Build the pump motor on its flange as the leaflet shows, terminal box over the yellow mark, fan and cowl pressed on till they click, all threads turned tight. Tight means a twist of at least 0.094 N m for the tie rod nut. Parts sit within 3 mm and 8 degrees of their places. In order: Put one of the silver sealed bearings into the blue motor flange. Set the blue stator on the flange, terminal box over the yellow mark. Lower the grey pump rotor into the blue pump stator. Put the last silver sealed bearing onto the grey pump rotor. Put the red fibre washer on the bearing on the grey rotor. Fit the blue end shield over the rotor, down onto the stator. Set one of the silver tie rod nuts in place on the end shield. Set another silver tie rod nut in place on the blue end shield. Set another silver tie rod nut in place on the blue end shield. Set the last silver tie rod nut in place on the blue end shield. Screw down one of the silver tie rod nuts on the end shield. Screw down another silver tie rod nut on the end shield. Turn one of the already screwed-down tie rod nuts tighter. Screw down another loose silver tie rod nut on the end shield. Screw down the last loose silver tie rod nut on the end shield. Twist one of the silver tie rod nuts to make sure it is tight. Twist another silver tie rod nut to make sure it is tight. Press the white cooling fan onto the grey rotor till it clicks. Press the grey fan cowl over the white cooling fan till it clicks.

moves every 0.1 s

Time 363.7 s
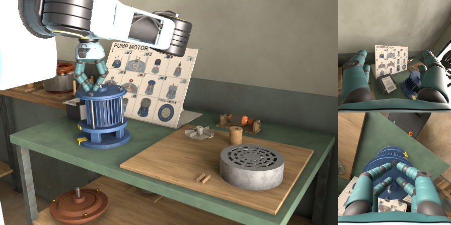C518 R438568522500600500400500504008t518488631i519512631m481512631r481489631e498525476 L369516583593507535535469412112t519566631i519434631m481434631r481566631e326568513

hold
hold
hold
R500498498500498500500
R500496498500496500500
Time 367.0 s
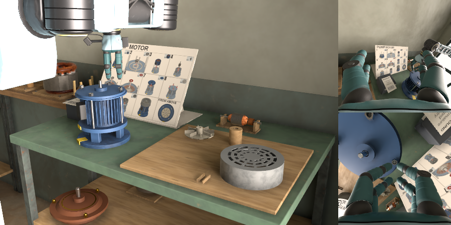C518 R451565550500600500492500600008t518488631i519512631m481512631r481488631e492511485 L369516583593507535535468412112t519566631i519434631m481434631r481566631e326568513

R500500499500496500500
hold
hold
R501502498500499500500
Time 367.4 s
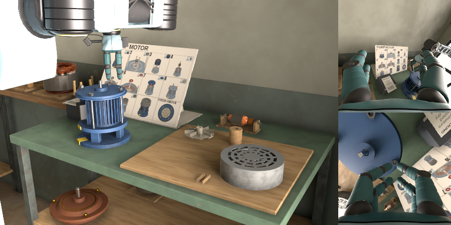C518 R451566550500600500489500599008t518488631i519512631m481512631r481488631e491511485 L369516583593507535535468412112t519566631i519434631m481434631r481566631e326568513

R501505498501497500500
R501508498501496500500
R500508499500496500500
R500507499500496500500
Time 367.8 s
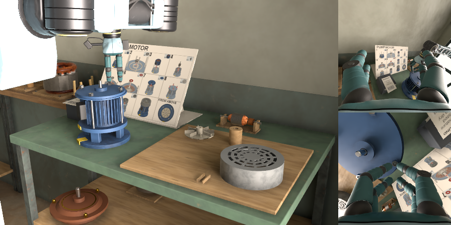C518 R451568550500600500484500599008t518488631i519512631m481512631r481488631e492512485 L369516583593507535535468412112t519566631i519434631m481434631r481566631e326568513

R500505499
R500503498
hold
hold
hold
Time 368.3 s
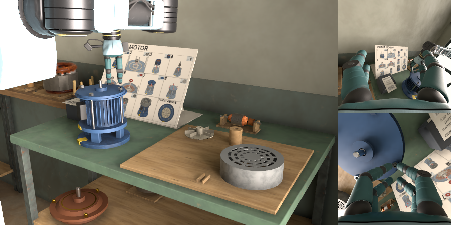C518 R451569550500600500482500598008t518488631i519512631m481512631r481488631e491513485 L369516583593507535535468412112t519566631i519434631m481434631r481566631e326568513

R500501498500503500500t500504500i500495500m500495500r500505500
R500502498500507500500
R501503496500516500500t500505500i500495500m500495500r500506500
R501503494500527500500t500499500i500494500m500495500r500505500
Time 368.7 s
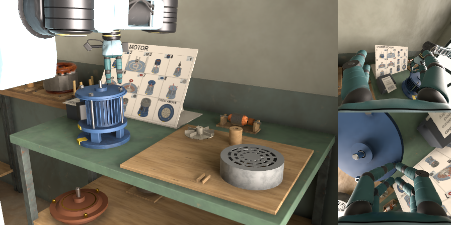C518 R451570550500600500490500600002t518491631i519509632m481508631r481493631e492513485 L369516583593507535535468412112t519566631i519434631m481434631r481566631e326568513

R500504491500543500500t500506497i500489495m500490495r500510495
R498504489500556500500t500508496i500488494m500489494r500511494
R496504488500564500500t500508497i500489495m500488494r500512494
R495504489500567500500t500507498i500487494m500488494r500512494
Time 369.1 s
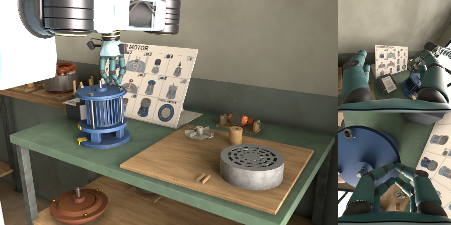C518 R450570548500600501547500588000t518494629i519507630m481506631r481495631e493514483 L369516583593507535535468412112t519566631i519434631m481434631r481566631e326568513

R493504490499567500500t500508497i500486493m500486493r500513493
R491504492499567500500i500484493m500485493r500515493
R490504494499567500500t500509496i500483492m500484492r500516492
R490504495499568500500t500510496i500482491m500483491r500517491
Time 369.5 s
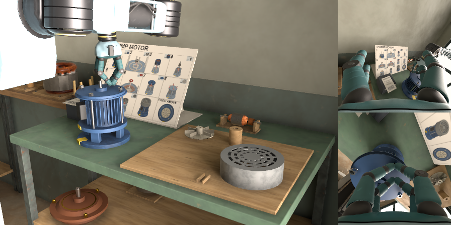C518 R448570546500600501596500527000t519494630i519507631m481506631r481495631e493515483 L369516583593507535535468412112t519566631i519434631m481434631r481566631e326568513

R489504497499568500500t500511495i500481490m500482490r500518490e491511505
R489504500499568500500i500480489m500481489r500519489e490511505
R490505502499568500500t499512494i500479488m500480488r500520488
R491505503499566500500t499513494i500478488m500479488r500521488
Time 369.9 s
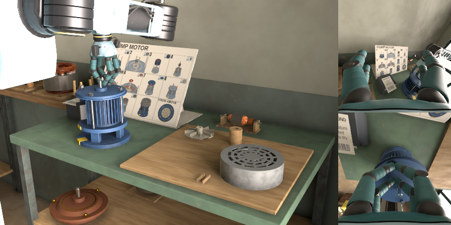C518 R444570546501600501586500449000t519494630i519507631m481505630r481495631e491518485 L369516583593507535535469412112t519566631i519434631m481434631r481566631e327568512

R493505504499559501500t499513493i500476487m500478487r500522487
R495505503499548501500t499514493i500475486m500477486r500523486
R497505501500530501500t499515492i500474485m500476485r500524485
Ri500473484m500475484r500525484
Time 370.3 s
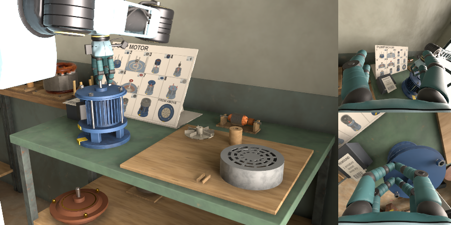C518 R442570548501600501542500409000t519494630i519507631m481505630r481495631e488519486 L369516583593507535535468412112t519566631i519434631m481434631r481566631e327568512

R498505498499505501500t500517491i500473483m500474483r500526483
Rt500518490i500472482m500473482r500527482
Ri500471481m500472481r500528481
R499505498499502501500t499519489i500470480m500471480r500529480
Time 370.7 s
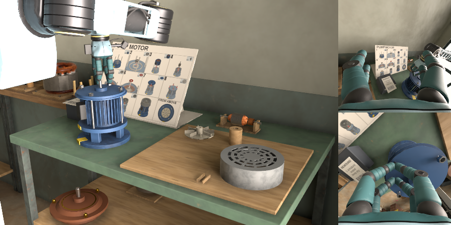C518 R442570548501600500538500407000t519494630i519506630m481505630r481495630e488519487 L369516583593507535535468412112t519566631i519434631m481434631r481566631e327568512

R498505499500512501500i500469479m500470479r500530479
R498506501500525501500t499520488i500468478m500469478r500531478
R498506503500534501500t499521488i500467477m500468477r500532477
R498506504499537501500t499522487i500466476m500467476r500533476
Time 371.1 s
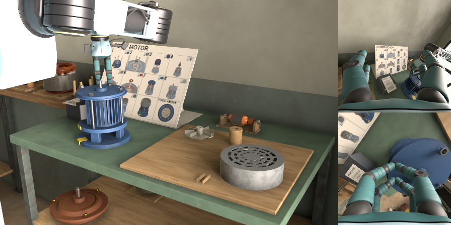C518 R442570549501600501516500401000t519494630i519506630m481505630r481495630e487519487 L369516583593507535535469412112t519566631i519434631m481434631r481566631e327568512

R499505504499538501500t499522486i500466474m500467474r500533474
R499506504500538502500
R500506504500539502500
R501506504500537502500
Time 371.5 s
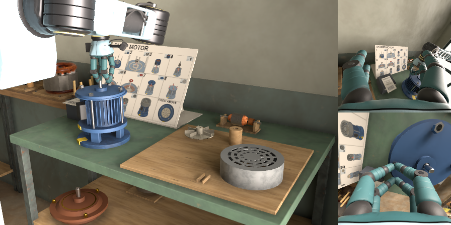C518 R442570551501600500472500404000t517492630i519506631m481505630r481496630e485520488 L369516583593507535535469412112t519566631i519434631m481434631r481566631e327568512

R501506503500526501500
R500506501500514501500
R500506499
hold
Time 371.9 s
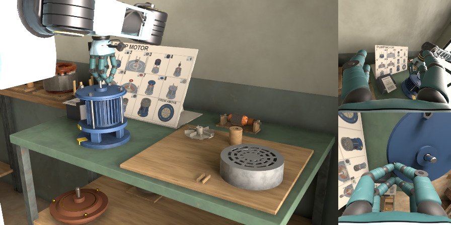C518 R442570552501600499451500413000t517492630i519506630m481505630r481496630e484520489 L369516583593507535535469412112t519566631i519434631m481434631r481566631e327568512

hold
R501506500501512501500
R502506502501524501500
R504506503501533501500
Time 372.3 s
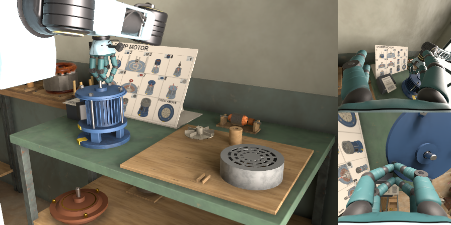C518 R442570553501600500441500419000t516492630i519506630m481505630r481496630e484520489 L369516583593507535535469412112t519566631i519434631m481434631r481566631e327568512

R504506502500533501500
R504506501500524501500
hold
hold
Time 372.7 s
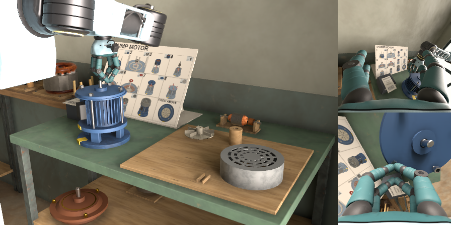C518 R443570554500600499420500440000t516493630i519505630m481505630r481496630e483521489 L369516583593507535535468412112t519566631i519434631m481434631r481566631e327568512

hold
hold
R501504498t502522487i500468477m500468476r500532476
R501503498t501514493i500479488m500479487r500521487
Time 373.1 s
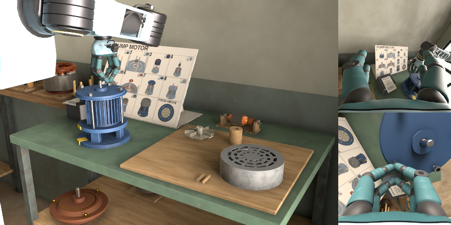C518 R443570554500600499420500440000t516493630i519505630m481505630r481496630e483521489 L369516583593507535535468412112t519566631i519434631m481434631r481566631e327568512

R501500498t501502499i500497498m500497497r500503497
R501497498t501495501i500506501m500507500r500493500
R501494498i500507502m500506501r500493501
R501492498t501495501
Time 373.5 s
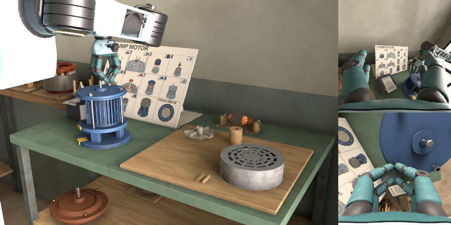C518 R444570554500600499419500441001t517491630i519508630m481508630r481492630e484521489 L369516583593507535535468412112t519566631i519434631m481434631r481566631e327568512

R500493498t502498501i500503501
Ri500501500r500499500
Rm500501500
hold
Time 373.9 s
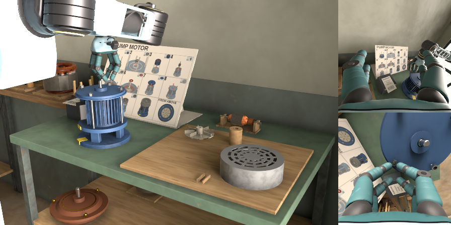C518 R444568554500600499419500441008t519487631i519512631m481512631r481488631e484520489 L369516583593507535535468412112t519566631i519434631m481434631r481566631e327568512

hold
R500497498500498500500
R500494498500495500500
R499490498501491500500
R498488497501485500500
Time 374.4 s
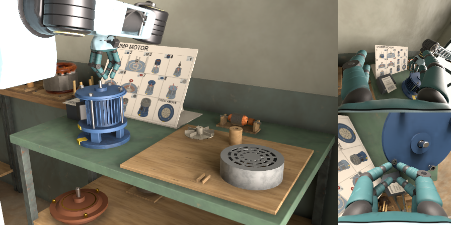C518 R443565553500600500424500436008t519488631i519512631m481512631r481488631e484519489 L369516583593507535535468412112t519566631i519434631m481434631r481566631e327568512

R497486495500476500500
R496485493500466500500
R493487490500454500500
R490489486500443500500
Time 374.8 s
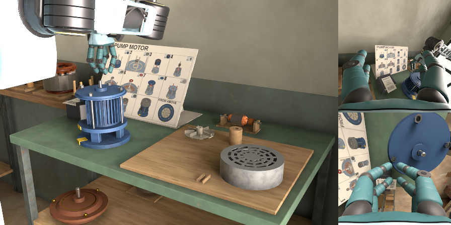C518 R442561552500600500450500413008t519487631i519512631m481512631r481488631e485516489 L369516583593507535535468412112t519566631i519434631m481434631r481566631e327568512

R486493482500437500500e503497499
R484496479500434500500e503501498
R483499477499434500500
R483500476499433500500
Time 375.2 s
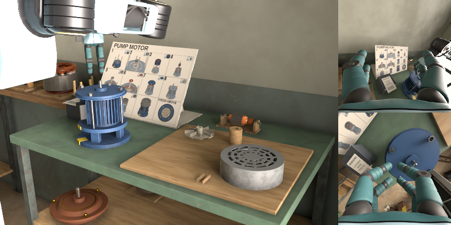C518 R436560545500600500535500406008t519488631i519512631m481512631r481488631e486516488 L369516583593507535535468412112t519566631i519434631m481434631r481566631e327568512

R483500476499434500500
R484500477500434500500
R486500479500434501500
R488499481499433501500
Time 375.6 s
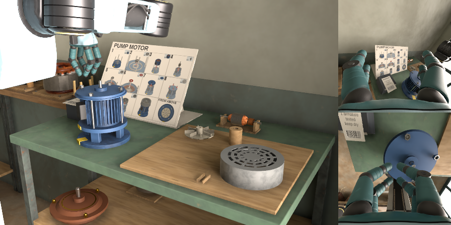C518 R431560538501600501587500451008t519488631i519512631m481512631r481488631e488515487 L369516583593507535535468412112t519566631i519434631m481434631r481566631e327568512

R491499485499433500500
R494500488499433500500
R497503493500434500500
R501506496500434501500
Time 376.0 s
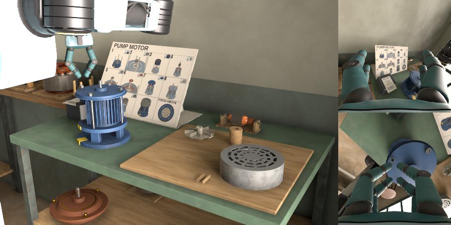C518 R428560534500600500592499538008t519488631i519512631m481512631r481488631e488514487 L369516583593507535535468412112t519566631i519434631m481434631r481566631e327568512

R504508501500434501500
R506509504500435500500
R505509506500442500500
R504508505500453500500
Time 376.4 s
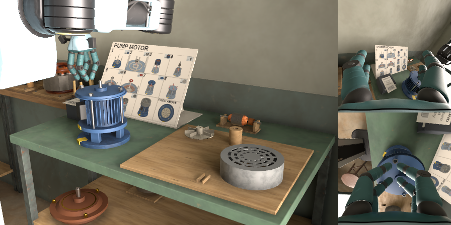C518 R430563535500600500548500587008t519488631i519512631m481512631r481488631e489513487 L369516583593507535535468412112t519566631i519434631m481434631r481566631e327568512

R502505503500470500500e498504501
hold
hold
hold
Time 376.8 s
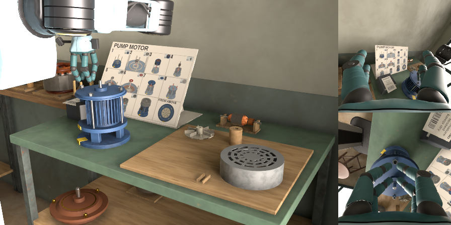C518 R430564536500600500524500597008t519488631i519512631m481512631r481488631e489514487 L369516583593507535535468412112t519566631i519434631m481434631r481566631e326568512

R500500498500500500500
hold
R501503499500499500500
R501506500
R501509500500499500500
R500509499500498500500
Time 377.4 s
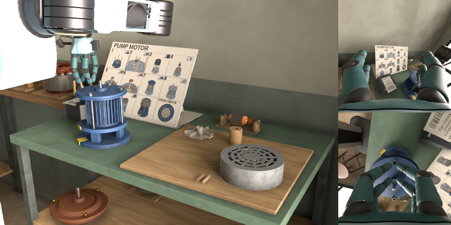C518 R430566537500600500523500597008t519488631i519512631m481512631r481488631e488515487 L369516583593507535535468412112t519566631i519434631m481434631r481566631e326568512

R500507498
R500505498
hold
hold
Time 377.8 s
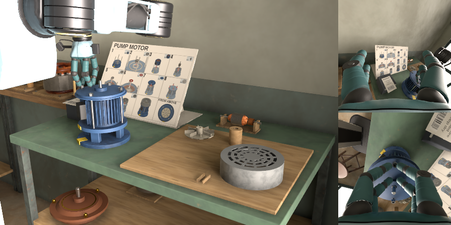C518 R430568537500600500521500598008t519488631i519512631m481512631r481488631e488516487 L369516583593507535535468412112t519566631i519434631m481434631r481566631e326568512

R501500499
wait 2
R500500498500503500500t500505500i500495500m500495500r500505500
R500501497500507500500
R499502496500516500500t500506500i500500499m500495500r500505500
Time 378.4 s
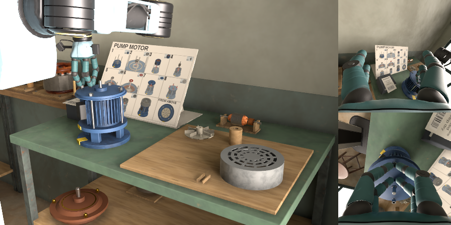C518 R430569537500600500525500597003t519491631i519510631m481509631r481491631e488516487 L369516583593507535535468412112t519566631i519434631m481434631r481566631e326568512

R498502494500527500500t500500499i500501500m500495500r500505500
R497503492500544500500t500506497i500490496m500493497r500507497
R495503491500558500500t500507497i500488496m500492496r500508496
R493503491500566500500
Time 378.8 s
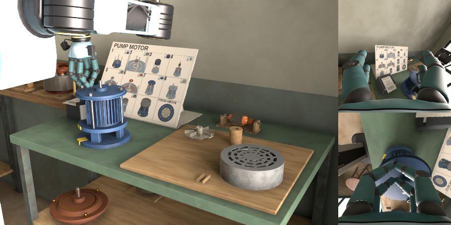C518 R429569535500600500564500576000t519494630i519508630m481506631r481494631e489517486 L369516583593507535535468412112t519566631i519434631m481434631r481566631e326568512

R491503492500569500500t500505498i500490496m500491495r500509495
R490503495500570500500t500506497i500488495m500490495r500510495e491513503
R489503497500571500500i500487495m500489495r500511495e490511504
R489503499499571500500t500508497i500486494m500488494r500512494e487513505
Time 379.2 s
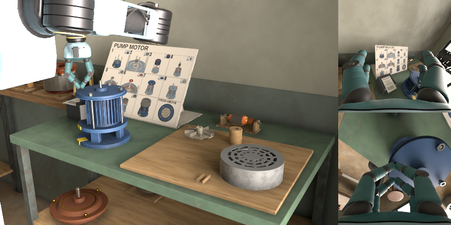C518 R426569533500600501600500504000t519494630i519507630m481506630r481494630e487520487 L369516583593507535535468412112t519566631i519434631m481434631r481566631e327568512

R489503501499571500500i500485493m500487493r500513493e487511505
R490503503499571500500t500510496i500484493m500486493r500514493
R492503505500570500500t499510495i500483492m500485492r500515492
R494503507500570501500t499511495i500482491m500483491r500517491
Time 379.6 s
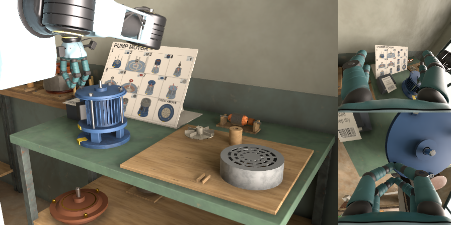C518 R423569534501600500576500435000t519494630i519507631m481506630r481495630e483523489 L369516583593507535535468412112t519566631i519434631m481434631r481566631e326568513

R495504508500570501500t499512494i500480490m500482490r500518490
R497504509500571501500t500513494i500479489m500481490
R499504509500571501500t500514493i500478488m500480489r500520489e493502503
R502504509500571501500e496500502
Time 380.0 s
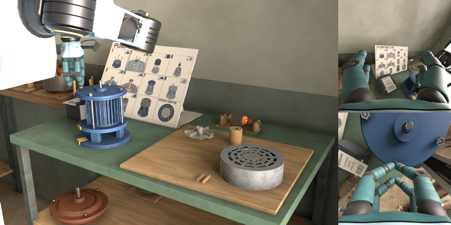C518 R421569538500600500492500400000t519494630i519507630m481505630r481495630e479525490 L369516583593507535535469412112t519566631i519434631m481434631r481566631e327568512

R504504508500571501500
R507504507500571501500
R508504506500571501500
R510504504500571500500e503502498
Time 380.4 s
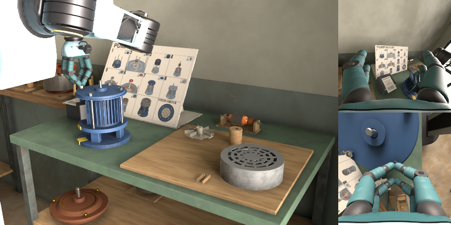C518 R423569542500600500420500439000t520494630i519507630m481505630r481495630e478526490 L369516583593507535535468412112t519566631i519434631m481434631r481566631e326568512

R510504502500569500500e505501497
R509504500501561500500
R508503498501549500500
R505503498501531500500
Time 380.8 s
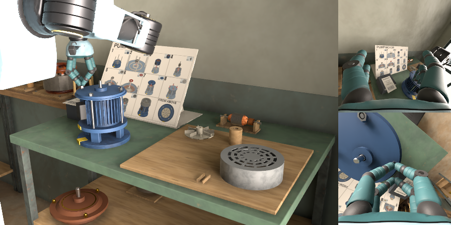C518 R426569543500600500400500509000t519494630i519507630m481505630r481495630e480526489 L369516583593507535535469412112t519566631i519434631m481434631r481566631e326568513

hold
hold
hold
hold
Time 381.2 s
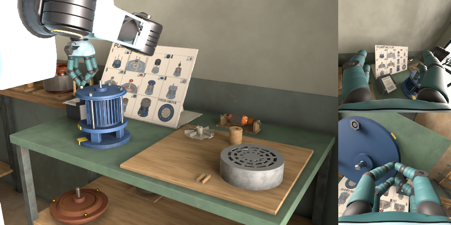C518 R427569542500600500402500522000t519494630i519507630m481505630r481495630e480526489 L369516583593507535535468412112t519566631i519434631m481434631r481566631e326568513

R500502498500498501500t499512494i500481490m500483490r500517490
R499501498500496501500t499505497i500490495m500492495r500508495
R498499499500491500500t499498500i500501500m500502500r500498500
R497497499501485500500t499495501i500505501m500506501r500494501
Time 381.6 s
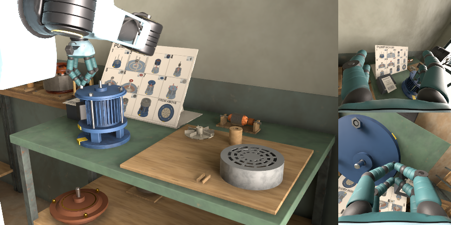C518 R426569542500600499401500516000t519492630i519507630m481507630r481493630e480526489 L369516583593507535535468412112t519566631i519434631m481434631r481566631e326568513

R496496499501476500500
R495496498501466500500t500497501
R493497497500452500500
R491498495500440500500
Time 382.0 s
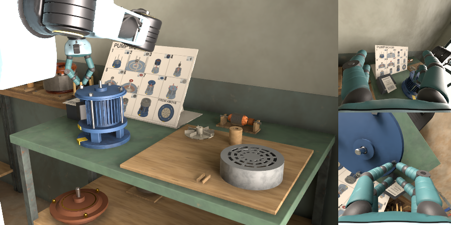C518 R424568542500600500404500471006t518489631i519511631m481511631r481489631e480524490 L369516583593507535535468412112t519566631i519434631m481434631r481566631e326568513

R491499493500433500500
R491499491500430500500
R494499490500429500500
R495500488500429500500
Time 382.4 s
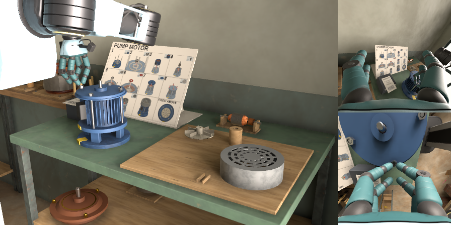C518 R421568540500600500458500409006t519489631i519511631m481512631r481489631e480521491 L369516583593507535535468412112t519566631i519434631m481434631r481566631e326568513

R498500488500429500500
R500500487500429500500e507497497
R503499488499429500500e507497497
R505499488499429500500
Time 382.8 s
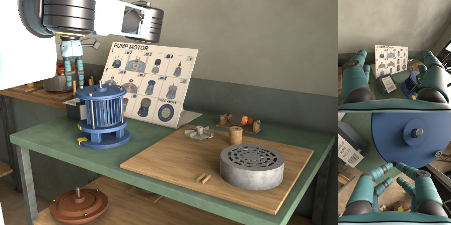C518 R421568536500600500541500409006t519489631i519511631m481512631r481489631e482519490 L369516583593507535535468412112t519566631i519434631m481434631r481566631e326568513

R507499490500429500500
R508500491500429500500
R510500493500429500500
R511499495500429500500
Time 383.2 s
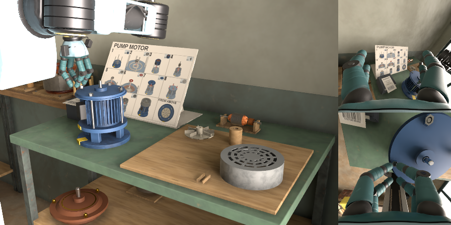C518 R424568533500600500596500471006t519489631i519511631m481512631r481489631e485517489 L369516583593507535535468412112t519566631i519434631m481434631r481566631e326568513

R511499497499429500500
R511500499499429500500
R511500502500429500500
R510500504500429500500
